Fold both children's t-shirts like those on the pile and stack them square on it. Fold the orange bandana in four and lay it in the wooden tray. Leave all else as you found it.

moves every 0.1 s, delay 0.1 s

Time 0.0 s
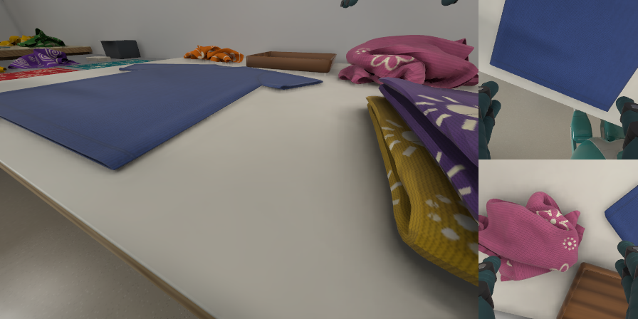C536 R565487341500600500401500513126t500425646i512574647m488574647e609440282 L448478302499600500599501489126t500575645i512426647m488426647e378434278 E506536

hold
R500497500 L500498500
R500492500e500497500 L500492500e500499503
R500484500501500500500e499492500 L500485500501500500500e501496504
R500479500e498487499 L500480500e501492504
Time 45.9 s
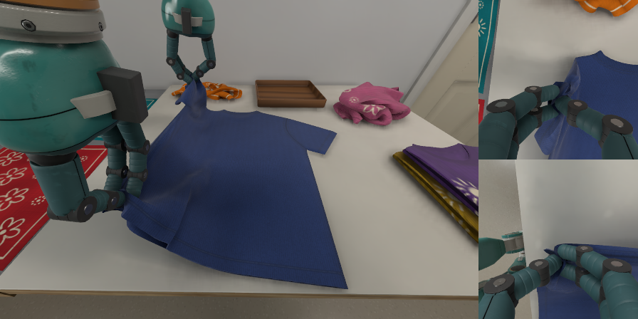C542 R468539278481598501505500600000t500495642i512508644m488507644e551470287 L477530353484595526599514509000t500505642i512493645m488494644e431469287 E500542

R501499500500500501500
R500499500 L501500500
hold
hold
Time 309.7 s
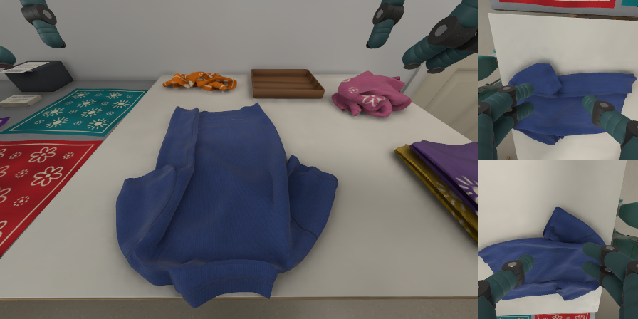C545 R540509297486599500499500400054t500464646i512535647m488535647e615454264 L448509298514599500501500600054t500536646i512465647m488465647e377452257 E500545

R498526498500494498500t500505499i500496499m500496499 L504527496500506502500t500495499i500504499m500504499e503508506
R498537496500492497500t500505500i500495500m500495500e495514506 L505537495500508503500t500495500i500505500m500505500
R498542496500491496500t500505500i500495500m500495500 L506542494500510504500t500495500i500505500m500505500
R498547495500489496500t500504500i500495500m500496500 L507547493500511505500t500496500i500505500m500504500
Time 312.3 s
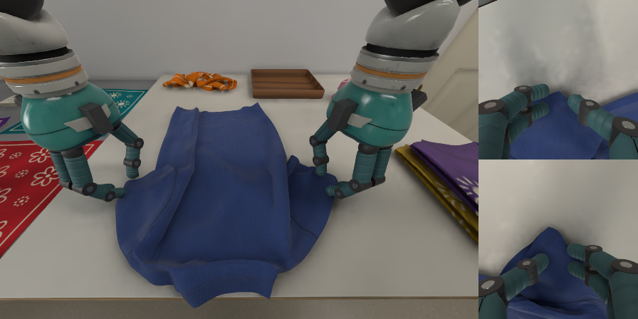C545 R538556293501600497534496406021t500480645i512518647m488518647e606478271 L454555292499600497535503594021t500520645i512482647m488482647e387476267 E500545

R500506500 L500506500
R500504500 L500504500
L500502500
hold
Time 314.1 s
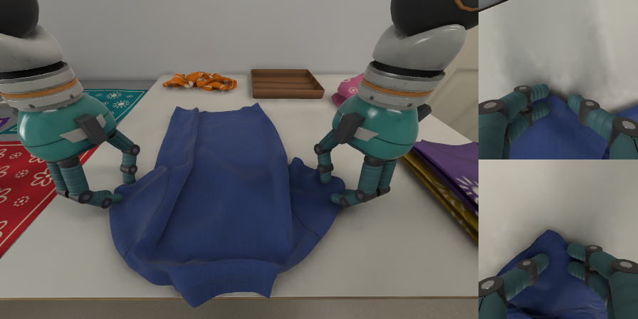C545 R542558291501600497534497406021t500480645i512518647m488518647e608478269 L451557290500600497535503594020t500520645i512482647m488483646e385476266 E500545

R510501494 L491502493t500500501m500497502
R510501493 L490502493
R511501493 L490502492m500496502
R511501493 L489502492m500496501
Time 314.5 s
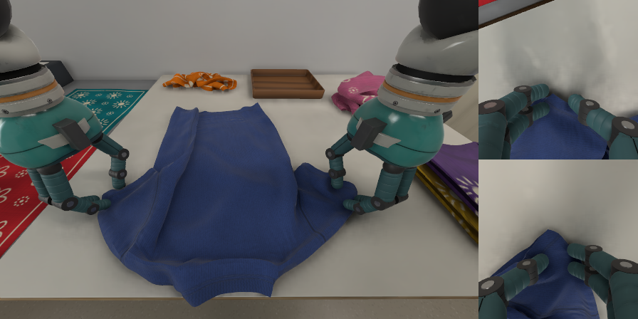C545 R545558288501600497534497406021t500480645i512518647m488518647e611477267 L448557288500600497535503594021t500520646i512482647m488483647e383475263 E500545

R512501492 L489503491
R512501492m500500499 L489503491m500496501
R511501493 L490503492
R510501493t500500501m500501500 L490503492t500499499
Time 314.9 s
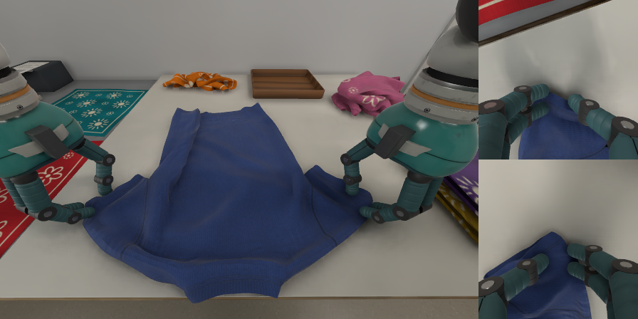C545 R550558285501600497534497406020t500480645i512518647m488518646e615476264 L444557285500600497535503594021t500520646i512482647m488482647e379474260 E500545

R510501494 L490503492
R510501494 L490503493
R509501495 L492502494m500496501
R508501495 L493502495
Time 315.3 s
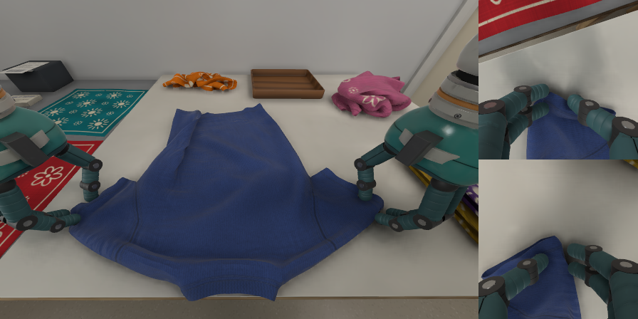C545 R554558282501600497534497406021t500480646i512518647m488518646e620475260 L440557282499600497535503594020t500519645i512482647m488482646e376472256 E500545

R507502495 L494502496
R506502496t500501500 L494502496
Rt500501499 L496502497
R502502499 Lt500501500
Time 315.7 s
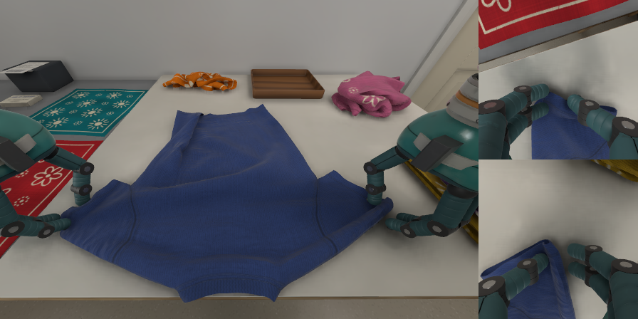C545 R556558281501600497534497406021t500480646i512518647m488518646e621474258 L438557281499600497535503594020t500519645i512482647m488482646e375471254 E500545

Lm500495501
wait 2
L499502499m500496502
R500496500 L499497499
R499484500 L500485500t500501501
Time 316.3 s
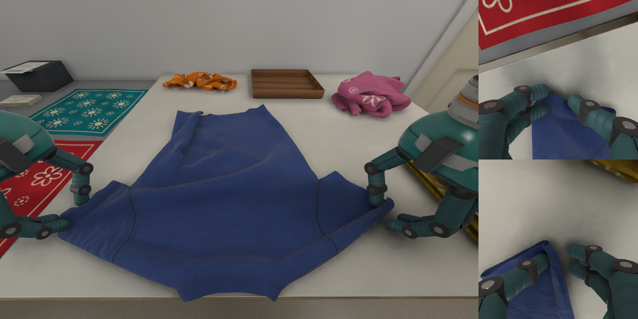C545 R557558280501600497534497406021t500481645i512518647m488518646e621474258 L438557281499600497535503594021t500519645i512482647m488481646e375471254 E500545

R497474502500499500500 L502476502500501500500m500498501
R496476504501497500500 L503477504501504500500t500499500m500502499
R494482506501493500500t500499500i500501500 L503483507501508500500t500500499i500499500
R492485512501490500500 L505485514501511500500
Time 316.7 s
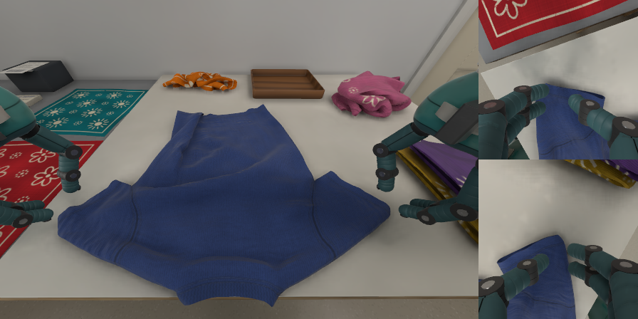C545 R555548281501600498537498407020t500481645i512518647m488518646e622469258 L439548282499600498539502592023t500520646i512482647m488479647e374467254 E500545

R489486519502488500500m500501500e490491512 L506486521501513500500t500501500
R486486527502485500500t500499500 L508486528502514500500e511493515
R483486534502484500500t500499500i500501500m500502500 L510486536503515500500t500501501i500499500e514494518
R480488541503483500500m500501500 L511488543503517500500t500501500e517498520
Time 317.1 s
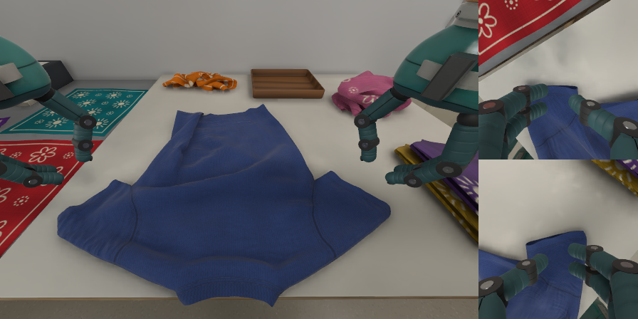C545 R550542291502600501555500417022t500480645i512519647m488519646e617466263 L442542292499600501557500582023t500521645i512481647m488480647e377464258 E500545

R478489545503482500500t500499500i500501500m500501500 L512489547503518500500t500501500i500499500m500499500e520500521
R477492547503482500500t500499500i500501500 L514492548503518500500i500499500e522502522
R478494545503482500500 L515495546503519501500e524503522
R480498541503481500500 L515498540503519501500
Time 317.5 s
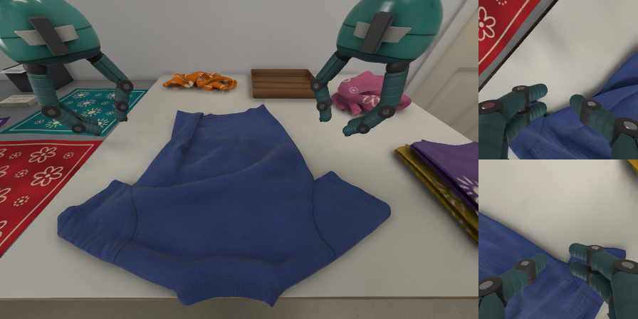C545 R539537314501600505578503437025t500479645i512520647m488520646e603465275 L449537315500600505579497561025t500522645i512480647m488479647e389464270 E500545

R481500536503481500500 L515500535502519501500
R482502533502481499500 L515502531501518501500
R484503530502482498500 L515504528501517501500
R485505528502483498500 L514505526501517501500
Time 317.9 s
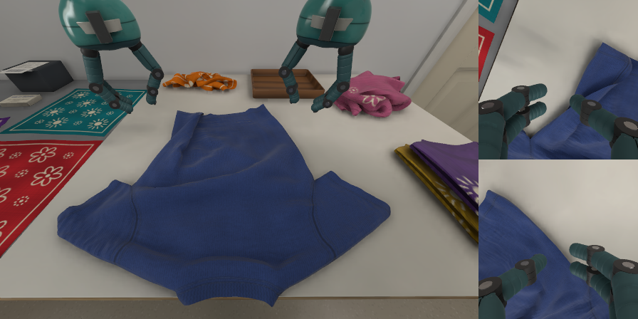C545 R532537327500600508591503459025t500478645i512520647m488520646e594467280 L455537328500600507592497540025t500522645i512479647m488479647e397466276 E500545

R486506525501485499500 L514505524500516501500
R488506522501486499500 L514506521500514501500
R489507520502487499500 L513507518501513501500
R490508518502488499500 L512507516501512501500
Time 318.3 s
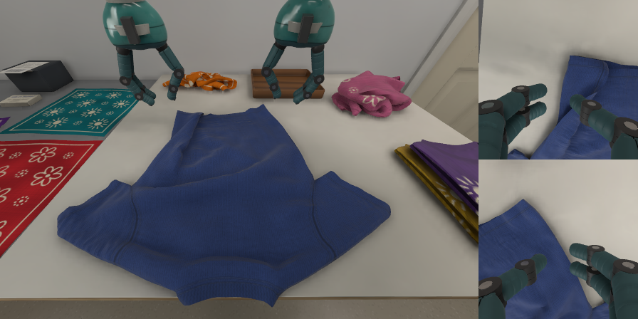C545 R527540338500600509598501481025t500478645i512520647m488520646e583469284 L462540338501600506598498518025t500522645i512479647m488479647e408469281 E500545

R491508516501489499500 L511507514501511501500
R491508515501490499500 L511508513501510501500
R493507512501492500500 L509507510500508501500
R497504506 L504504505500504501500
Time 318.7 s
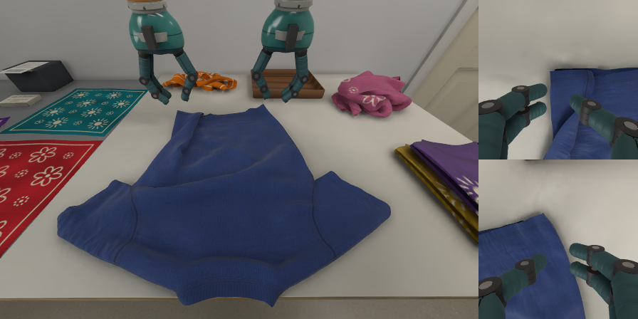C545 R523543345500599510600500497025t500478645i512520647m488520646e574471286 L467543344500600507600500501025t500522645i512479647m488479647e416471284 E500545

R500501502500499500500
hold
hold
hold
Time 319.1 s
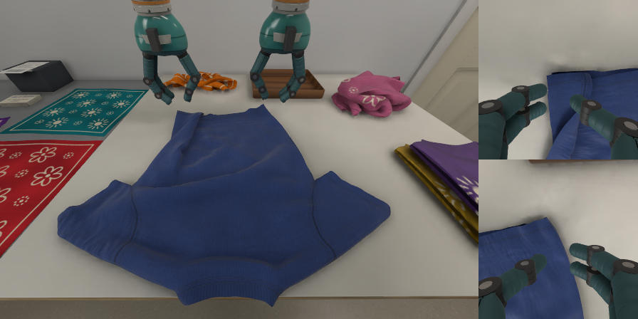C545 R522544346500599510600500499025t500478645i512520647m488520646e572472286 L467544344500600507600500499025t500522645i512479647m488479647e418472285 E500545

hold
R500501500
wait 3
B502501500
B510506500
B520511500
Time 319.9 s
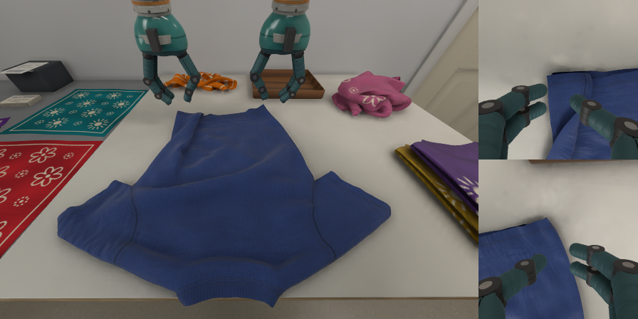C545 R522544346500599511600500499025t500478645i512520647m488520646e572472286 L467544344500600507600500499025t500522645i512479647m488479647e418472285 E500545

B524513500
B516509500
hold
hold
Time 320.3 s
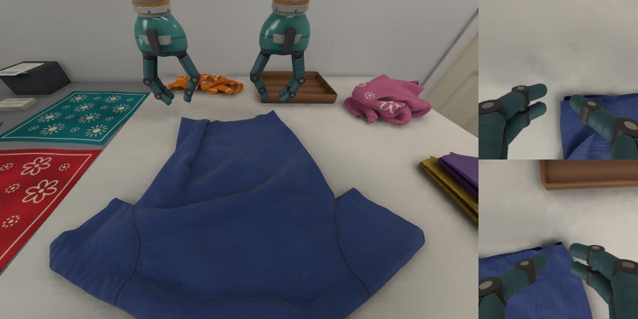C546 R522545346500600510600500499025t500478645i512520647m488520646e572472285 L467545344500600506600500499025t500522645i512479647m488479647e419472284 E500545

hold
hold
hold
hold
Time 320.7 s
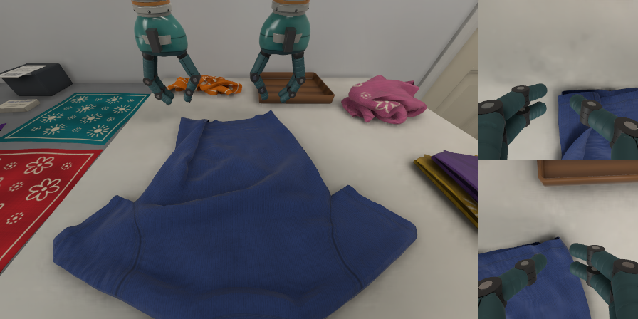C545 R522544346500599510600500499025t500478645i512520647m488520646e572472286 L467544344500600507600500499025t500522645i512479647m488479647e418472285 E500545

hold
hold
R500501500
R500501501i500498500 Lt500499500i500501500m500502500
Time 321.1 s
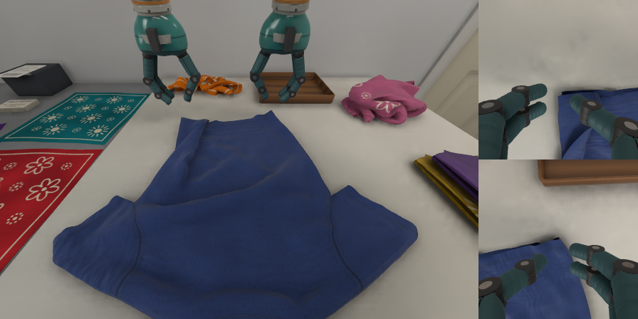C545 R522544346500599510600500499025t500478645i512520647m488520646e572472286 L467544344500600507600500499025t500522645i512479647m488479647e418472285 E500545

R498503500498498499500t500502500i500498499m500499500 L503503496499500501500t500498499i500502499m500503499
R495509498496496498500t500506498i500495498m500496499 L509508489497500501500t500493498i500506498m500506498
R493515497494495498500t500505500i500496500m500496500 L512513485496500502500t500499500i500501500m500501500
R494517497493495497500m500496500 L512515484495500502500t500497499i500502499m500503499
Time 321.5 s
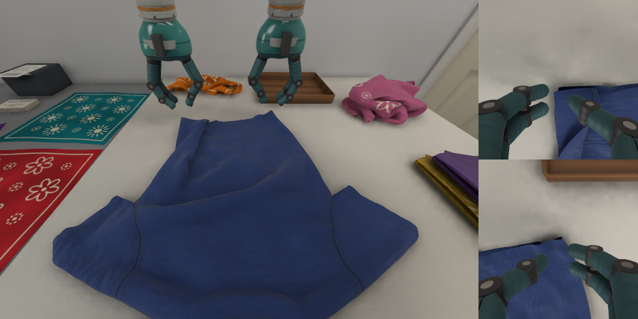C545 R521547346501600506600499503019t500482645i512517646m488519646e569473286 L470546341499600504600501499018t500518644i512483646m488483646e419473285 E500545

R495512498495496498500t500501500i500499500m500499500 L509511488t500499501i500502501m500502501
R498505499t500506498i500495498m500495498 L504505495499500501500t500498500i500501500m500502500
Rt500502500i500498500m500499500 Lt500494498i500505499m500505499
Rt500506498i500495499m500496499 Lt500499500i500501500m500501500
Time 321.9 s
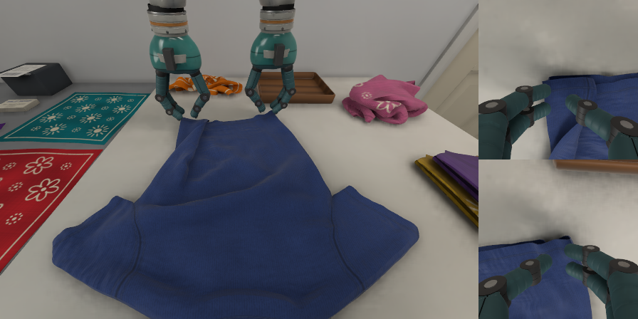C545 R520551345503600500600497508011t500486644i512514645m488515645e561477286 L473550337496600501600504499015t500516645i512484646m488485646e422475286 E500545

Rt500508497i500493498m500493498 Lt500496499i500504499m500504499
Rt500497501i500502501m500501501 Lt500504502i500498501m500498501
Lt500498500i500502500m500502500
Rt500493503 L500501500t500502501i500499501m500498501
